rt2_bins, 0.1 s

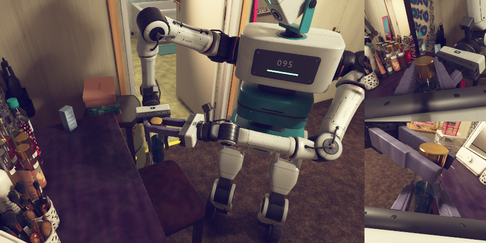R 398 -352 132, 77 50 -39, 55 -84 0, 48. L 379 -377 211, 1 -99 -13, -100 -1 0, 38. Camera 1011 -43 739, -76 -27 -59, -35 94 2

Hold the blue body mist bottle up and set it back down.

0 129 128 129 128 128 128 179 129 128 124 130 127 128 197
